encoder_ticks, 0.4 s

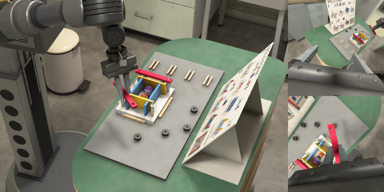R joints 116 12 -122 135 -71 -5 70, 419 -193 152, 21 -21 -96, -70 -71 0, 18. L joints 50 74 -25 111 -67 21 -107, 510 370 295, 43 -68 -59, -85 -53 0, 110. Torso joints 807. Base. Camera 821 -1314 1246, -21 70 -68, 96 28 -1
3364,2190,660,3581,1245,1996,2849,18,2615,2893,1764,3309,1284,2288,828,110,807,0,0,2048

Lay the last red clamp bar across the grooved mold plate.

3331,2192,668,3552,1274,1908,2544,0,2616,2892,1764,3309,1282,2288,829,110,806,0,0,2048
